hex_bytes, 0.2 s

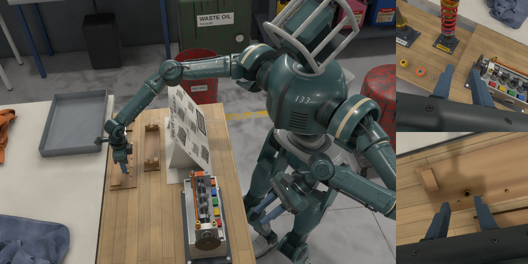R -361 1193 1086, 1 100 0, -7 0 100, 40. L 130 924 641, -72 64 -25, -33 0 94, 29. Base. Camera 1257, -4 68 73, 100 5 0

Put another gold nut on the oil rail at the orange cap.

80C80281F7EB8067F4A33800800800800800800BB5800800800
